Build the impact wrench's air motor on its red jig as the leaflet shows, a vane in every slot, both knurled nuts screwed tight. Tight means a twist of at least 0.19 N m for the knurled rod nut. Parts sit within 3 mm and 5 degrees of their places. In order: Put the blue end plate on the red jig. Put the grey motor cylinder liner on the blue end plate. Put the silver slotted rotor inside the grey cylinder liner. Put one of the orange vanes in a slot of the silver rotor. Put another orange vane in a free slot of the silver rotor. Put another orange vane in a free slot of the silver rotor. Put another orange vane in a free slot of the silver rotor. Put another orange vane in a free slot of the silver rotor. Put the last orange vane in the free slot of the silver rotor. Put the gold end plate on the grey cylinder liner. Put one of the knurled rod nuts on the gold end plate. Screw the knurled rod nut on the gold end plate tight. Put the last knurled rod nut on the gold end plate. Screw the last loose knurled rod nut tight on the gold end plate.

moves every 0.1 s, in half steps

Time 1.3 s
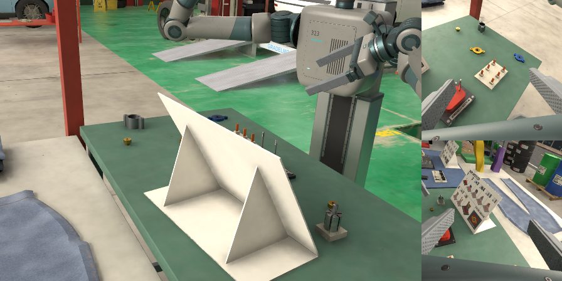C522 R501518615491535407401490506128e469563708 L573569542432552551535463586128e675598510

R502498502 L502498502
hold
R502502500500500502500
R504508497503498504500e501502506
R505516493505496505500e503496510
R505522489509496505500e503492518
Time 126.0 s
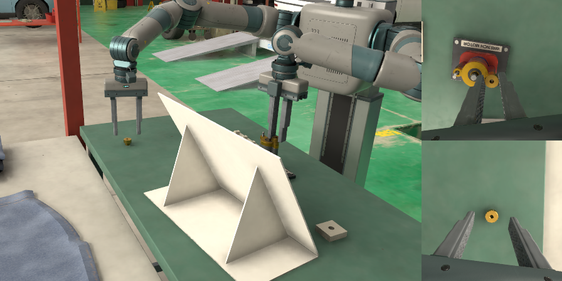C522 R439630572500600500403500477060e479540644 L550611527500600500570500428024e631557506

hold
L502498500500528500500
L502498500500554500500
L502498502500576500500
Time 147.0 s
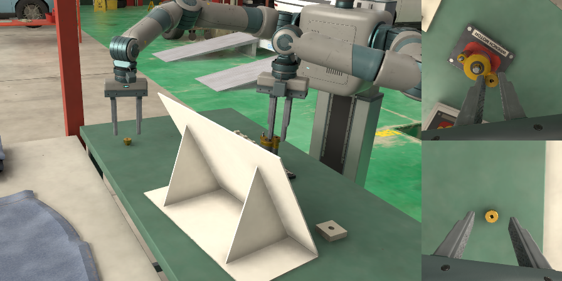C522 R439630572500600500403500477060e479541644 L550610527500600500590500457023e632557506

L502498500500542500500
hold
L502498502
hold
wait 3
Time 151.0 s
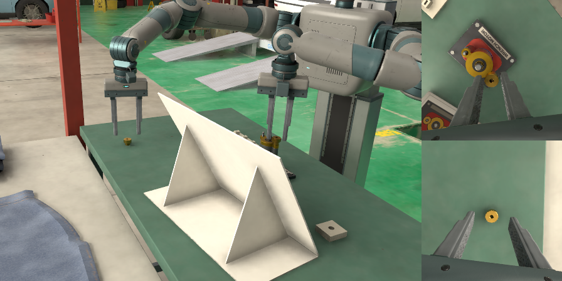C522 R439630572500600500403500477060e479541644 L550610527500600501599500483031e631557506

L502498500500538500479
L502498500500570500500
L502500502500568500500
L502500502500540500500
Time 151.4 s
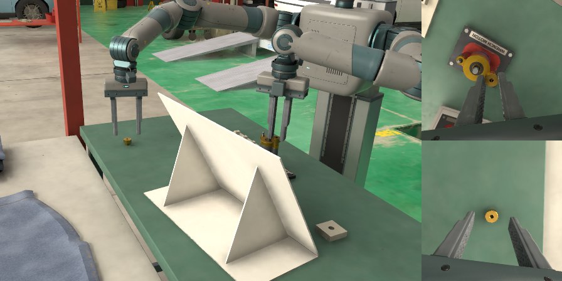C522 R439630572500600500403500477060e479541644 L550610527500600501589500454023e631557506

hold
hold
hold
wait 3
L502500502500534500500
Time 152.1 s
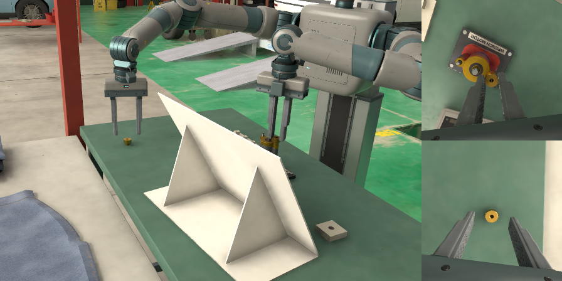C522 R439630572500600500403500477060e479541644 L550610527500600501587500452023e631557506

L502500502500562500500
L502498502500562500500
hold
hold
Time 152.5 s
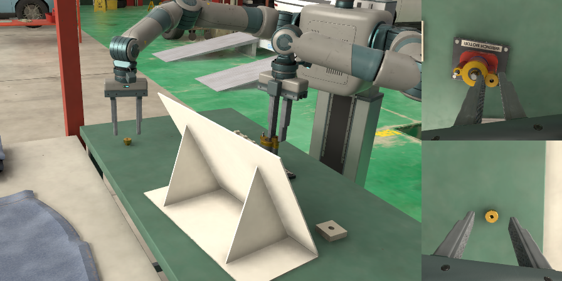C522 R439630572500600500403500477060e479541644 L550610527501600501570500429024e631557506

hold
hold
L502498502500528502500
L502498502500552502500
L502498502500572500500
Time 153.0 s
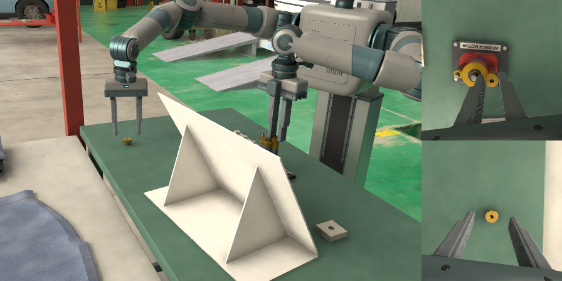C522 R439630572500600500403500477060e479541644 L550610527500600501560500420024e631557506

L502498500500572500500
L502498500500552500500
L502498500500528500500
hold
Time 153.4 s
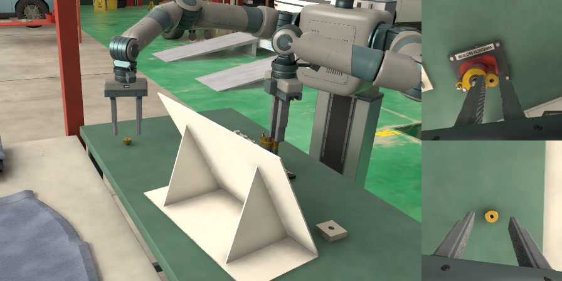C522 R439630572500600500403500477060e479541644 L550610527500600501531501405023e631557506

hold
hold
L502498502500524500500
L502498502500548500500
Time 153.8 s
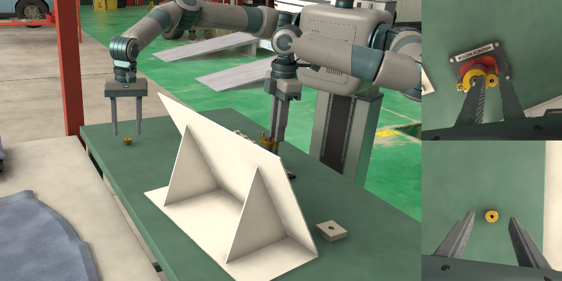C522 R439630572500600500403500477060e479541644 L550610527501600501525501403023e631557506

L502498502500568502500
L502498502500570502500
L502498502500552502500
hold
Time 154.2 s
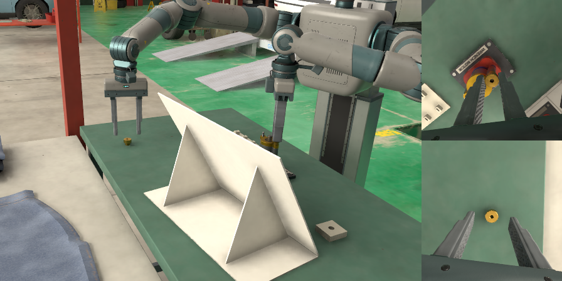C522 R439630572500600500403500477060e479541644 L550610527500600501490501401024e631558506

hold
hold
hold
R502512502500500500480
R502528502
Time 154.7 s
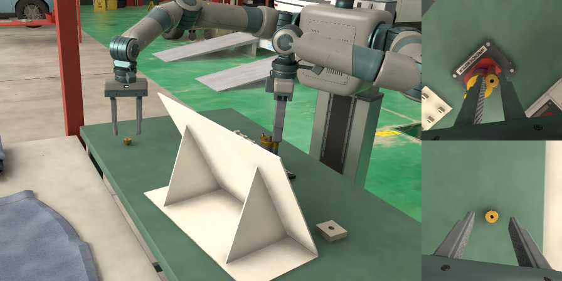C522 R439630572500600500403500477052e479541644 L550610527500600501488501401024e631558506

R502536502
R502530502
R502516502
hold
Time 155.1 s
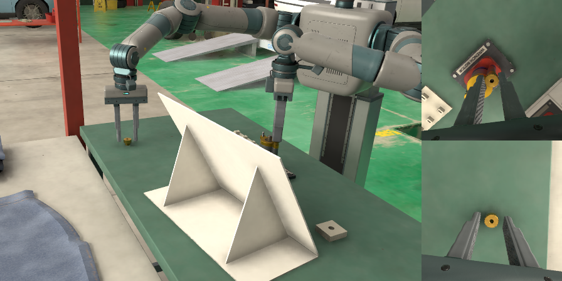C522 R439635572500600500403500477040e479544644 L550610527500600501488501401024e631558506

hold
hold
R502498502500502500470 L502498502500500500516
hold
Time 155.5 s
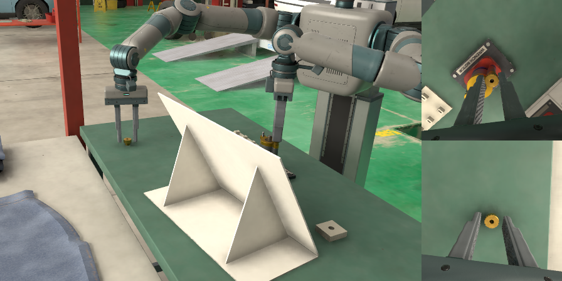C522 R439636572500600500403500477024e479545644 L550610527500600501488501401026e631558506

hold
hold
hold
L502494500
R506496501500496500500 L502490500500496498500
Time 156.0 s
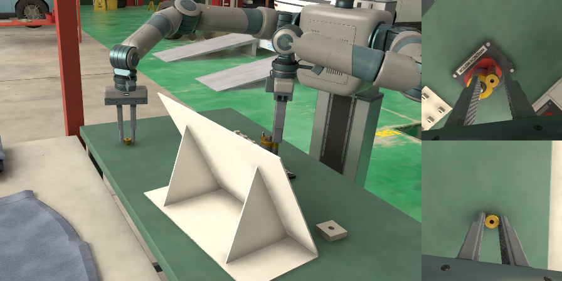C522 R439636572500600500402500478024e479545644 L550610527500600501488501401040e631558506

R522480497500478500500 L504486499499480496500e490486501
R543462490500454500500 L508484501499462492500
R576448479498428500500 L514484500501446490500
R601444471500410500500 L520484501500438488500e496460503
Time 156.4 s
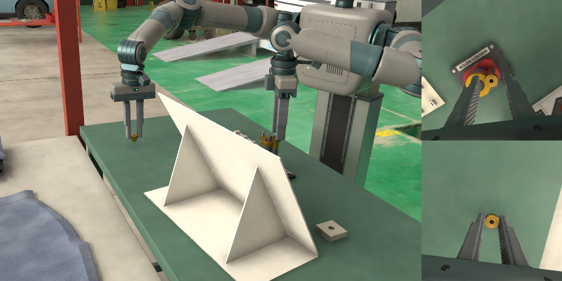C522 R447630569500600500412500452024e479540645 L551608526505600501510501401040e630555506

R619446467500398500500 L526484500502430488500e498458502
R624448466500396500500 L530484498504426485500e504450501
R626452466500394500500 L532486499508420485500e512462500
R628454465502396498500 L532486499510416486500e516470498
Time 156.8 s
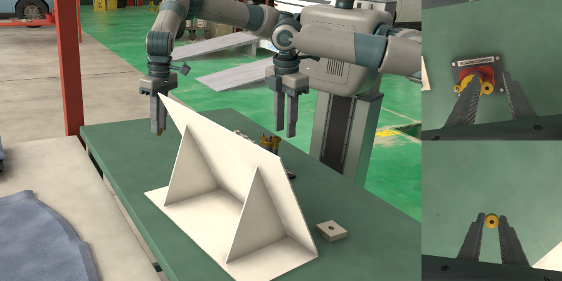C522 R467622563499600500457499410024e481533646 L556605526511599508552501415040e632547506

R628456464502396498500 L534488499510414486500e525486494
R628458464502396498500 L533490501512414488500
R628458464500396500500 L533490501515414490500
R628460464500394500500 L531490502515414492500
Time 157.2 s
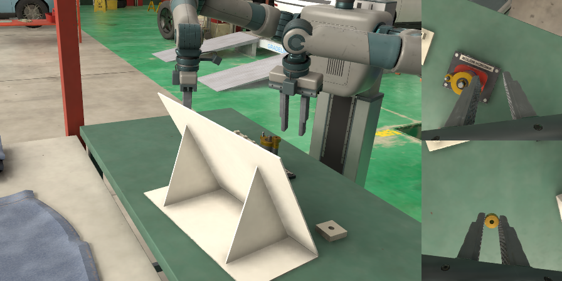C522 R489615557499600500517500401024e484529641 L561604526511597521587501451040e638545505

R628462465500394500500 L529490502515414494500
R630464465500394498500 L526490500518414495500
R628466465500396498500 L526492500518412497500
R628468464500396498500e544494437 L526492498518412499500
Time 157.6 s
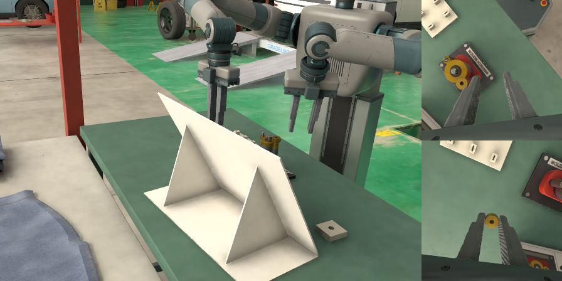C522 R511609550500600500571500430024e490527633 L566603526499594533600501501040e649547502

R628470464500396500500 L524492499518412501500
R628470464500396500500 L524492497517414504500
R625476468500398500500 L522492497517414508500
R615484469500404500500 L520492495515414508500
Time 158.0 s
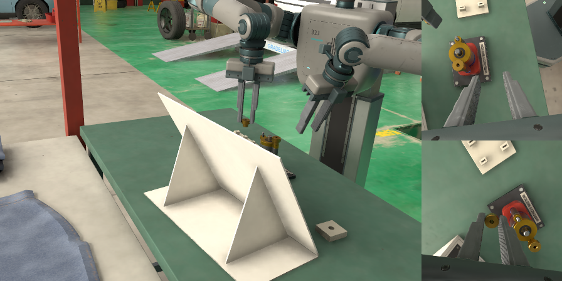C522 R532605544500600500599500484024e498526623 L570602525478591536587501550040e667549502

R592498477500420500500 L519492493514416510500
R564510485500438500500 L519492491514418512500
R533512493500464498500 L519492491512420512500
L517492490510424513500
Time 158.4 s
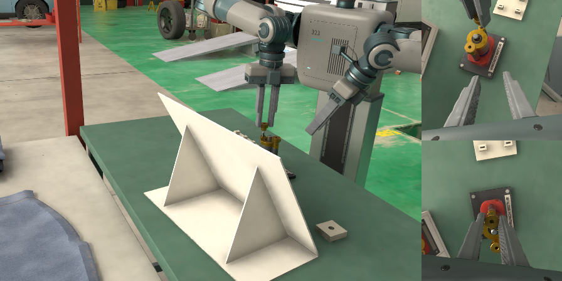C522 R543606541499600500599500517024e504528616 L573601523459587529558501581040e685551504

L515492490506428513500
L515492490504432514500
L517494490504436514500
L517494490504440514500
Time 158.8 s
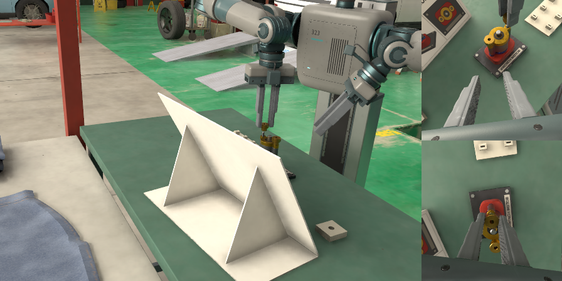C522 R543606541500600500598500519024e503529616 L576600520443582509516501599040e698552507

L515496490502444512500
L513496490501450510500
L511494490499454508500
L509494491499462508500e505500503
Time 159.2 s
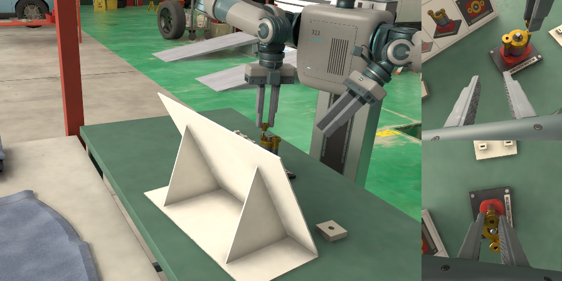C522 R543606541500600500598500519024e503529616 L578600518438578491486500599040e703553510

L505496495499472506500e504496501
L504498499499482504500
R501500504
L503496504500496500500
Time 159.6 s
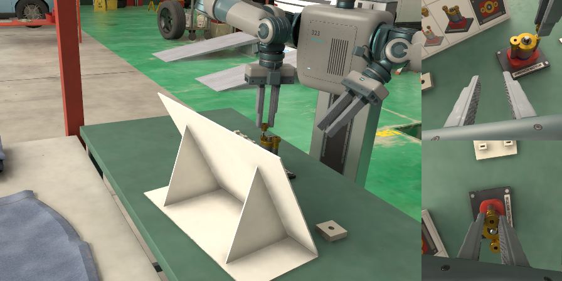C522 R543607541500600500598500519024e503529616 L579600517437576484476500597040e704553510

hold
hold
R500498502500498500500
Re505496495
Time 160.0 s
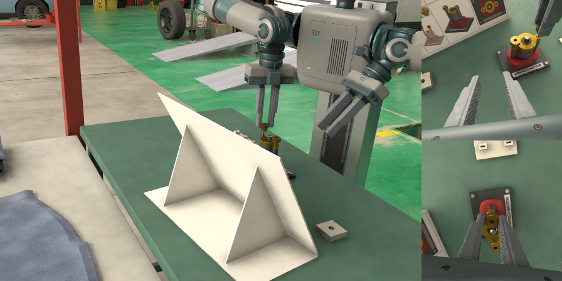C522 R543607541500600500598500519024e503529616 L579599517438577484476500597040e704553510

hold
hold
hold
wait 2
R499498504 L497498505
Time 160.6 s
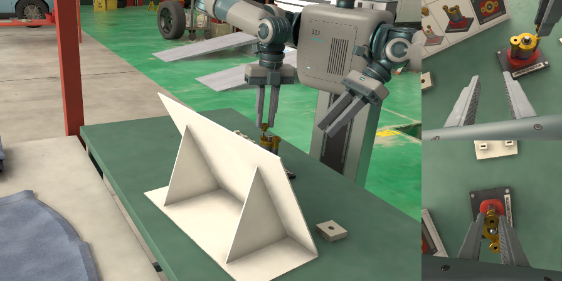C522 R543607541500600500598500519024e504528616 L579600517438577484476500597040e704552510

hold
hold
R499498504
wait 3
R500500502
R500504502
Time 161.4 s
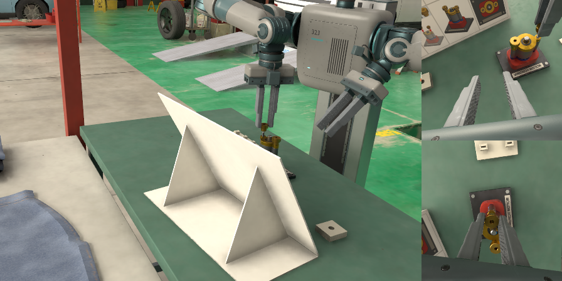C522 R543607541500600500598500519024e504528616 L578600518438577484476500597040e703552510

R500510502
R501514504
R501516504498504500500
R501512504498526500500
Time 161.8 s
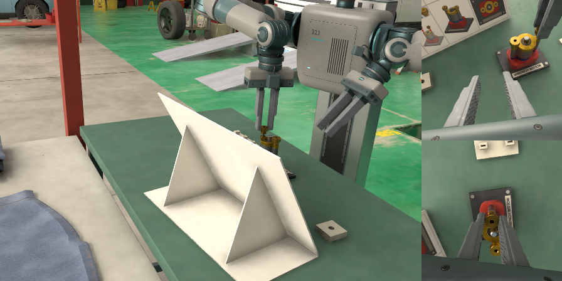C522 R543609541500600500598500519024e503529616 L578600518438577484476500597040e703552510

R501506504500554500500
R500500502500588500500
R500500502500612500500e513482494
R500500502500626500500
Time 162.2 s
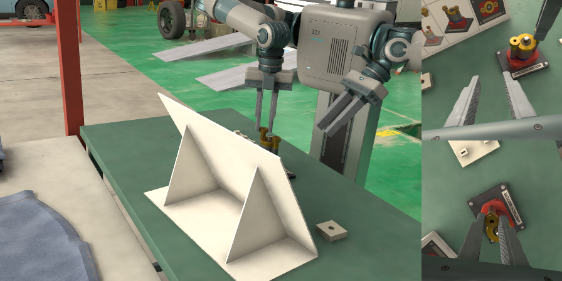C522 R543610541500600500597500476024e504528616 L578600518438577484476500597040e703552510

R500500502500630500500
R500500502500632500500e516476496
R498500502500632500500
R498500502500632500500
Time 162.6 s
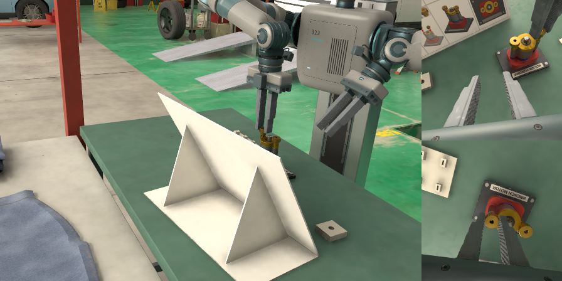C522 R543610541500600500553500415024e506523616 L578600518438577484476500597040e703552510

R498500502500632500500e520470497
R498500502500632500500
R498502502500634500500
R498502502500634502500
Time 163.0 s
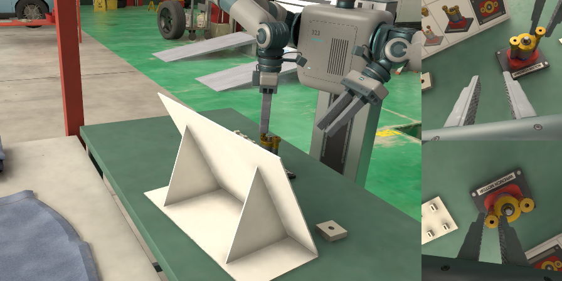C522 R543610541500600500479500402024e509518616 L579600518438577484476500597040e703552510

R499502504500632502500e527466494
R499502504500632502500
R499502504500632500500
R499502504500632500500e535466493
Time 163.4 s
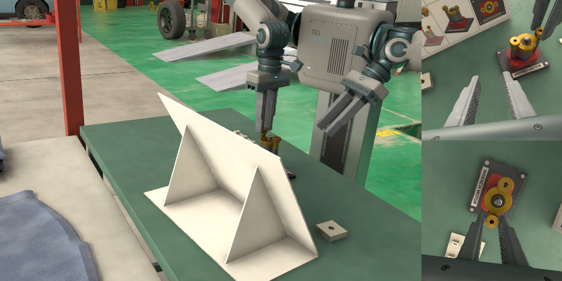C522 R543610541500600500416500446024e514511615 L579599518438577484476500597040e703552510

R499502504500632502500
R501502504500632502500
R501502504500632502500
R501502504500632502500
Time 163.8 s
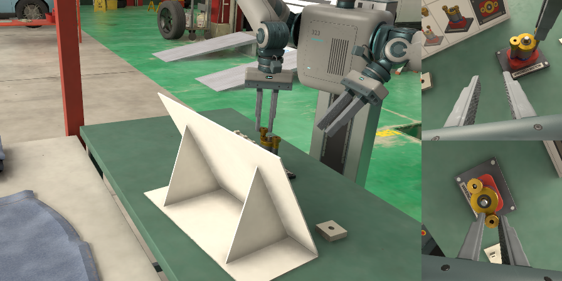C522 R543610541501600500402501520024e520505615 L579600518438577484476500597040e703552510

R501502504500632502500e555466486
R501502504500634502500
R501502504500632502500
R501502504500630500500
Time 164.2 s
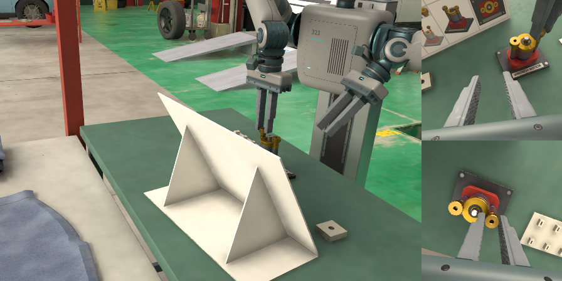C522 R543610541500600500445501583024e529498613 L579599518438577484476500597040e703552510

R501502504500628500500e539488488
R501502504502628500500e523498491
R501502504502626500500e507506493
R501502504500614500500e491512495
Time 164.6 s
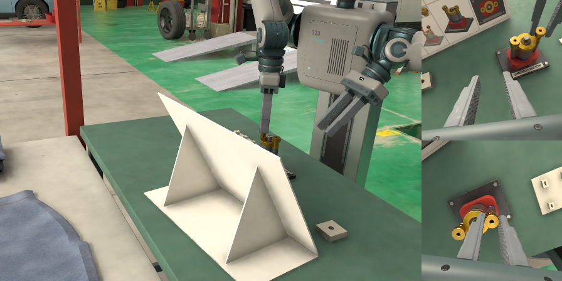C522 R543610541500600500517500599024e534496613 L579600518438577484476500597040e703552510

R501502504500596500500e477518497
R501502504500564500500e475520497
R501500504500534500500
hold
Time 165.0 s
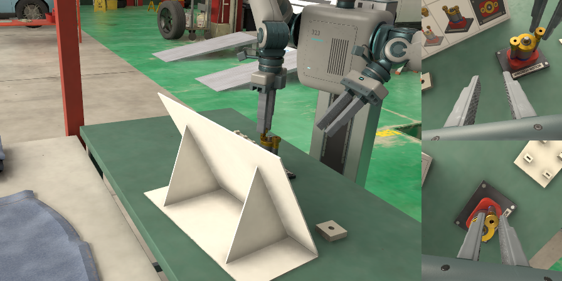C522 R543610541500600500558500581024e531497613 L578600518438577484476500597040e703552510

hold
hold
R501500504500472500515e464530499
R501500504500444500507e434550505
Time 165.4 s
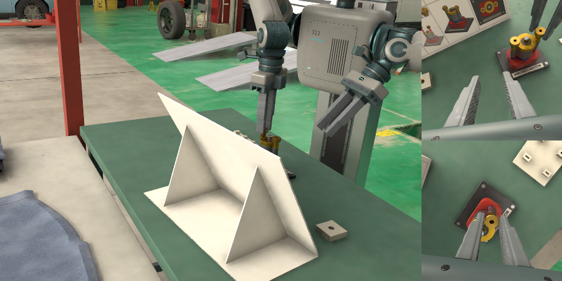C522 R543610541500600500557500582039e530498613 L579600518438577484476500597040e703552510

R498498502500408500500
R498496502500386500500
R500494502500372500500
R503494504500368500500
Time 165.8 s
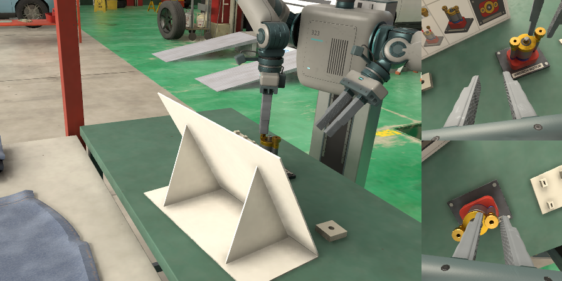C522 R543610541500600500500500600031e519506615 L578600518438577484476500597040e703552510

R501496504500368500500
R499498504500366500500
R498500502500366500500
R500500502500366500500
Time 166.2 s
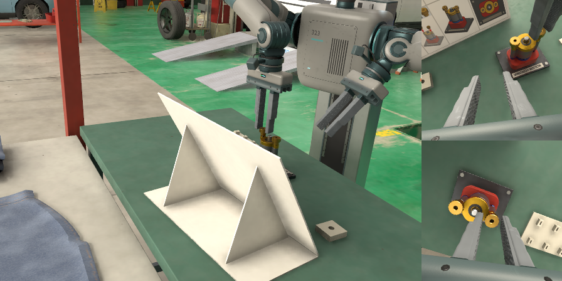C522 R543610541500600500437500577031e512513615 L579599518438577484476500597040e703552510

R500498502500366500500
R501498504500366500500e479538497
R501498504500368500500
R501498504500368500500
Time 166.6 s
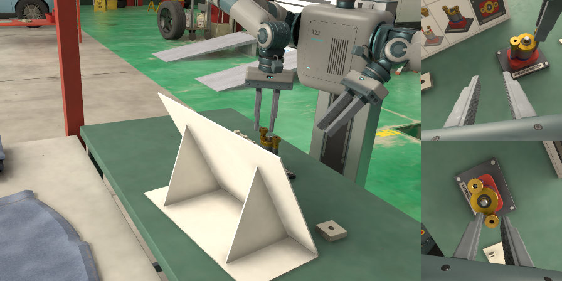C522 R543610541500600500400500500031e508519616 L578599518438577484476500597040e703552510

R501500504500366500500
R500498502500366500500
R500500502500366500500e490532497
R500498502500366500500
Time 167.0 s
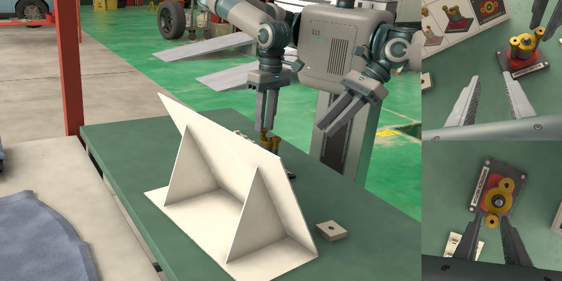C522 R543610541500600500430500429031e505525616 L578600518438577484476500597040e703552510

R501498504500366500500
R501498504500366500500
R501498504500366500500
R498500502500366500500e495526495
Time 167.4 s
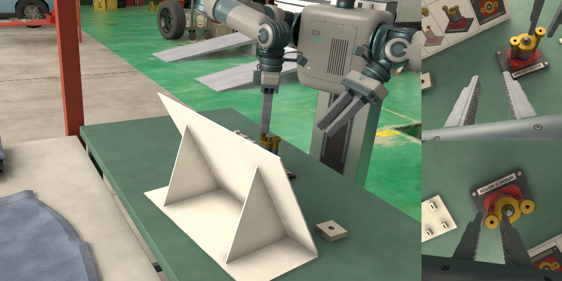C522 R543610541500600500501500400031e503530616 L579600518438577484476500597040e703552510

R498498502500366500500
R500498502500368500500
R501498504500368500500
R501498504500370500500
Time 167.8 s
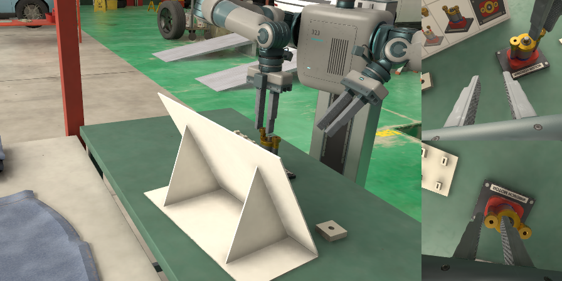C522 R543610541500600500571500430031e502534616 L578600518438577484476500597040e703552510

R499500504500384502500
R500498502500404502500
R500498502500440502500
R502498502500470500500
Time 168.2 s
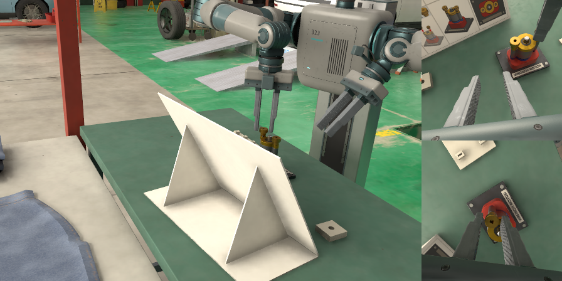C522 R543610541500600500598500482031e501537615 L578600518438577484476500597040e703552510

hold
hold
hold
R499498504500526500479e504490499
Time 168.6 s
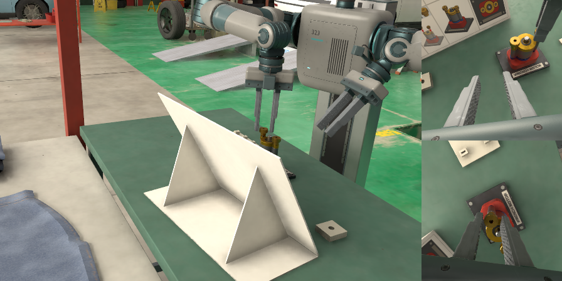C522 R543610541500600500599500486031e501537615 L578600518438577484476500597040e703552510

R501498504500556500500
R500498502500592500500
R500498502500616500500
R500498502500630500500
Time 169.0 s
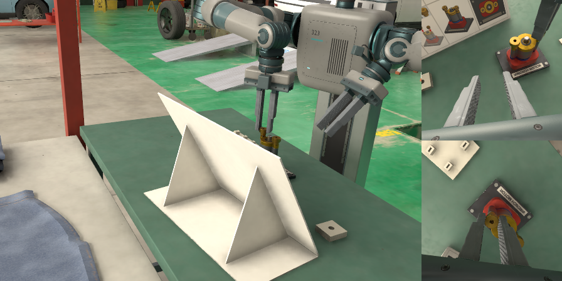C522 R543610541500600500584500445023e502534615 L578600518438577484476500597040e703552510

R500498502498634500500
R500498502498636500500
R500498502498636500500e510476499
R500498502500636500500
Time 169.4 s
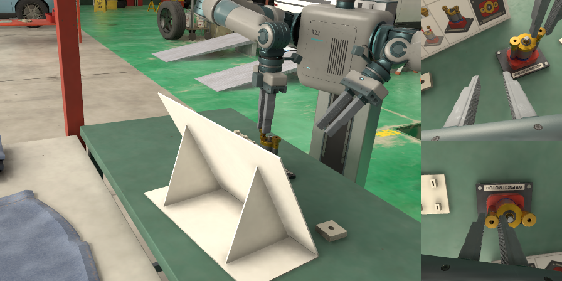C522 R543610541500600500519500402022e503531616 L578600518438577484476500597040e703552510

R500498502500636500500
R498498502498636500500
R498498502498636500500e512474498
R498498502498636500500
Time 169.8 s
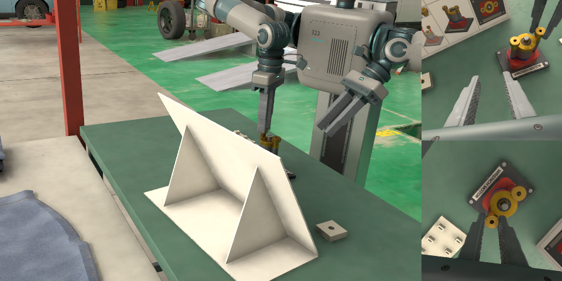C522 R543610541500600500443500418022e505527616 L579600518438577484476500597040e703553510

R498498502500636500500
R498498502500636500500
R498498502500636500500e520470495
R499498504500636502500
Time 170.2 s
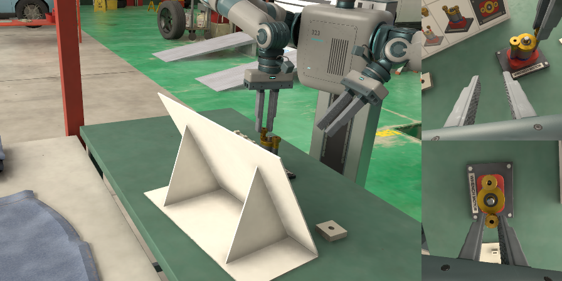C522 R543610541500600500401500483022e507522616 L579600518438577484476500597040e703552510

R499498504500636502500
R499498504500636502500
R501498504500636502500
R501498504500636502500e531464493
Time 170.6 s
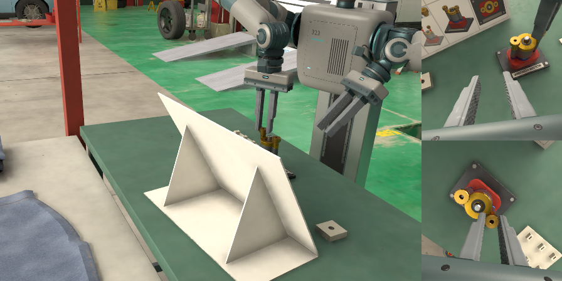C522 R543610541500600500419500559022e510516616 L579600518438577484476500597040e703552510

R501498504500636502500
R501498504500636502500
R501498504500636500500
R501498504500636500500
